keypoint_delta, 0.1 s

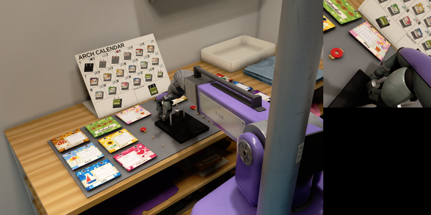R -35 738 1175, 0 100 -1, -67 1 74, 10, tips 15 36 121, 24 62 123, 6 61 123, -8 29 66, -17 31 57. Base. Camera 785, -3 51 86, 100 6 0

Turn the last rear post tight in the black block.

R499499498483500505513500499t502516493i499492498m499490496r500500497l500501499 B500500500
